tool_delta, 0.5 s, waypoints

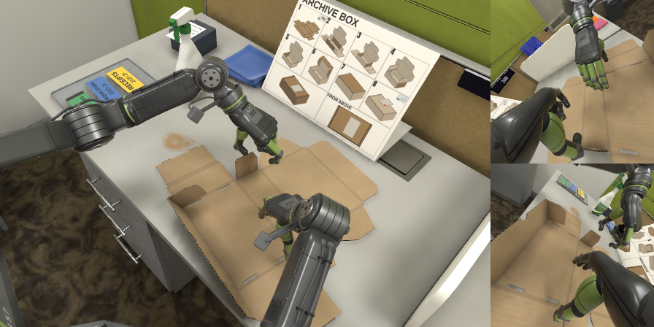R 74 727 426, 0 100 -1, -43 1 90, 96, tips 17 -9 124, 21 106 124, 5 109 126, -13 107 122, -28 104 102. L 37 680 599, 9 99 -5, -87 10 48, 36, tips 15 -12 111, 15 -82 112, 7 -44 74, -10 -40 66, -21 -39 59. Base. Camera 781, 1 76 65, 100 -1 0

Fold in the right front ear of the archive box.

R571462438501500500499t498500500i500496501m499493499r500496500l500497501 L531515486496501512501t500500501i500500500m500500500r500500500l500500500 B500500500
